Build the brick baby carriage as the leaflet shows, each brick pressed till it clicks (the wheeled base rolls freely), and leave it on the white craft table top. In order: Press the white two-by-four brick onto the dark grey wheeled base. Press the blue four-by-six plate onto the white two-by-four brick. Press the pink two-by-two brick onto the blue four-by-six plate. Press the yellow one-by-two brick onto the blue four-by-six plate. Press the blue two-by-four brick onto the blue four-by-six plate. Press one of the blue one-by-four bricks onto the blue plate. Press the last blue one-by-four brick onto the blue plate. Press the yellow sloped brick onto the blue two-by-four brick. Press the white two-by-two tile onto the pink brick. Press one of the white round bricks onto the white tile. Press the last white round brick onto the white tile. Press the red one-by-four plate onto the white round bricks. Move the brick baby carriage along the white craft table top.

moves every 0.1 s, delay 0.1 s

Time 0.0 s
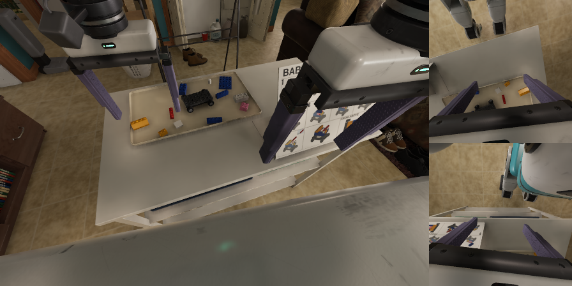C557 R534559283500600500402500483128e606513294 L457571316500600500402500482128e394512276 E490557

hold
B500500498
B499500491
B499500482
B498500472
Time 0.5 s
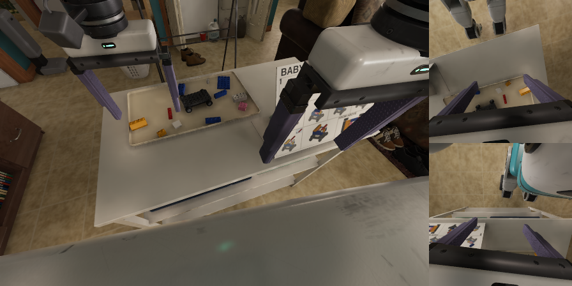C557 R534559283500600500402500483128e606513294 L457571316500600500402500482128e394512276 E490557

L501500500 B497500464
B497500456
R501500499 L501500500 B497500448
B496500441
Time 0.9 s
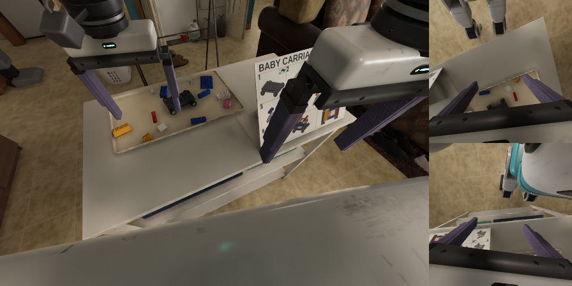C557 R534559283500600500402500483128e606513293 L457571316500600500402500482128e394512276 E490557

B495500435
B495501431
B495501426
L500500500 B495500423
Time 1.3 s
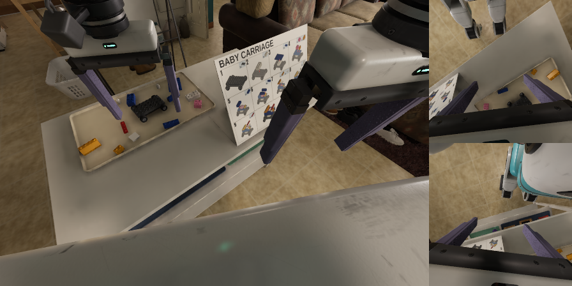C557 R534559283499600500402500483128e604513297 L457571316500600500402500482128e392512274 E490557

B494500420
R501500500 B494500419
B494501419
B495501420
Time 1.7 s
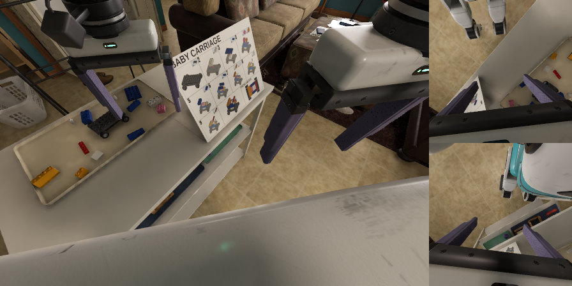C557 R534559283499600500402499483128e606513293 L457571316500600500402500482128e394512276 E490557

B495501422
B495500425
B495500428
B495500433
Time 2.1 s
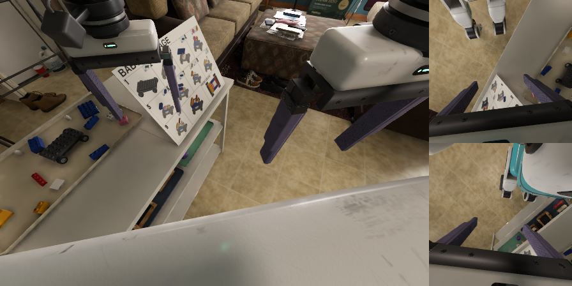C557 R534559283499600500402499483128e606513293 L457571316500600500402500482128e394512276 E490557

B496500439
B496500446
B497500453
B497500461
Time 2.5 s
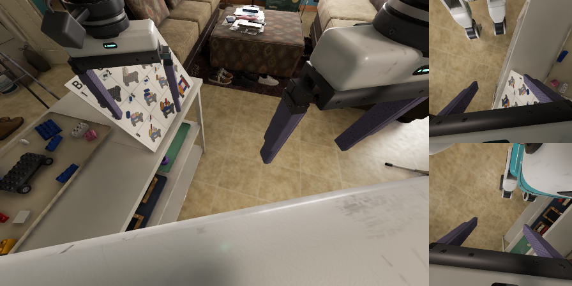C557 R534559283499600500402499483128e606513293 L457571316500600500402500482128e394512276 E490557

R499500500 L499500500 B498500469
B498500478
B499500487
L499500500 B502500496
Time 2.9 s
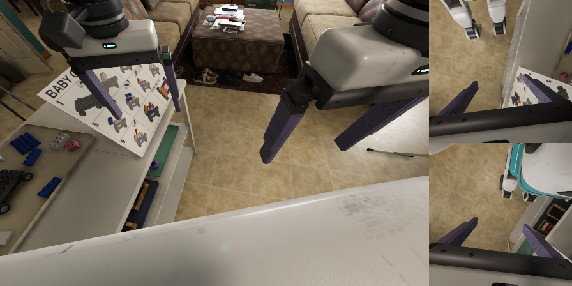C557 R534559283499600500402499483128e605513294 L457571316500600500402500482128e393512276 E490557

B512500502
R499500501 B526501504
B541501505
B551500506
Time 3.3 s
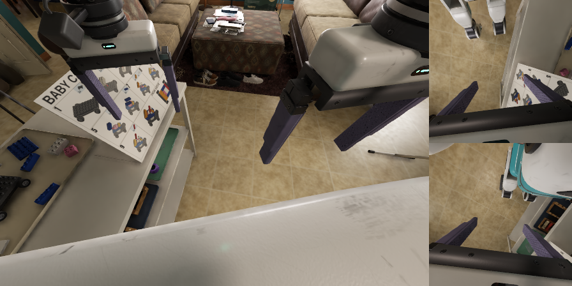C557 R534559283499600501402500483128e606513292 L457571316500600501402500482128e394512275 E490557

B554500507
B551500507
B542500506
B528500504
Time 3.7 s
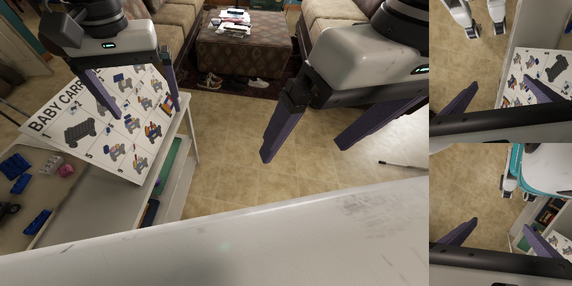C557 R534559283500600500402500483128e606512291 L457571316500600500402500482128e394512274 E490557

B512500501
hold
hold
hold
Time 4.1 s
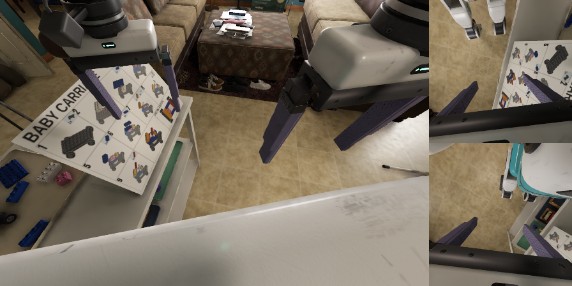C557 R534559283500600500402500483128e606513294 L457571316500600500402500482128e394512277 E490557

hold
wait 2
E506497
E528488
E560475
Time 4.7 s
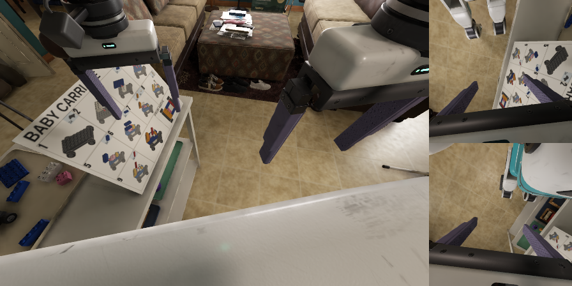C557 R534559282500600500401500483128e606513293 L457571316500600500401500483128e394512277 E490557

E593461
E616451
E624448
E614452
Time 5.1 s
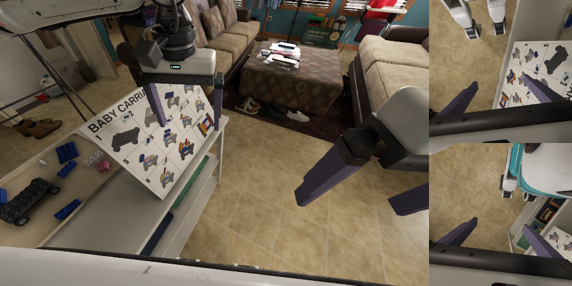C549 R549562265500600500401500516128e620515252 L487573323500600500401500516128e414515306 E509549

E588462
E553477
hold
hold
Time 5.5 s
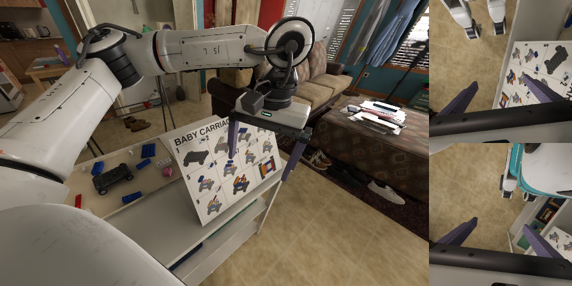C538 R559566238500600501417500556128e618519196 L527577317500600500417500556128e454518332 E534538

hold
hold
hold
hold
L497492502500499500460
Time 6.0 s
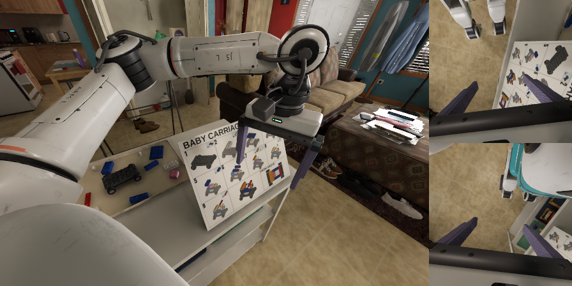C538 R559566237500600501418500558128e617519194 L528577316500600500418500558128e455519333 E535538

L492482505500498500460
L483474512500494500460
L473470520500491500460
L466469525500489500477
